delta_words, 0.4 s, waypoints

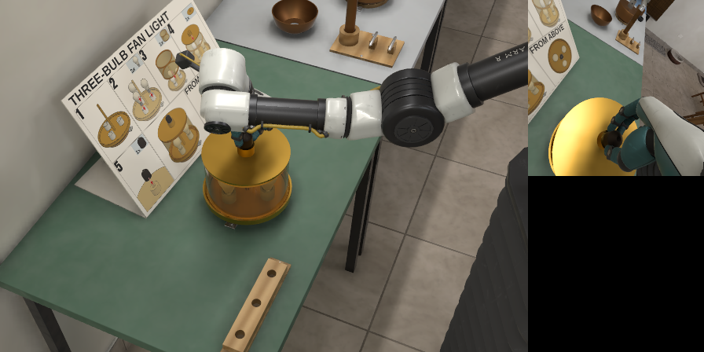R -45 932 930, -11 99 -13, 61 17 77, 19, tips 14 29 124, 24 61 125, 6 64 125, -10 43 56, -22 41 51. Base. Camera 1115, -1 75 66, 100 1 0

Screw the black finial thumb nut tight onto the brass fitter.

R away 2 ccw 7 open 6t500496500i500504500m500504500r500500500l500500500 B500500500
